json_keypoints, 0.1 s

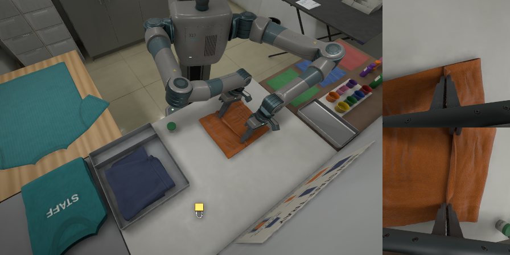R 424 69 828, 14 -31 -94, 40 -85 34, 4. L 593 155 827, 14 -31 -94, 40 -85 33, 3. Base. Camera 1015 -195 1715, -51 8 -85, 14 99 1
{"right": {"points": [407.4, 105.3, 940.7, 419.7, 78.8, 823.7, 429.2, 58.4, 831.7]}, "left": {"points": [576.3, 192.0, 939.8, 597.3, 145.5, 830.6, 588.0, 165.3, 822.8]}, "base": [0.0, 0.0, 0.000]}

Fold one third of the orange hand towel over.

{"right": {"points": [407.1, 105.8, 939.8, 414.9, 88.5, 819.1, 433.3, 49.4, 834.6]}, "left": {"points": [576.5, 193.4, 939.7, 601.9, 136.9, 834.3, 583.5, 176.4, 818.9]}, "base": [0.0, 0.2, 0.000]}
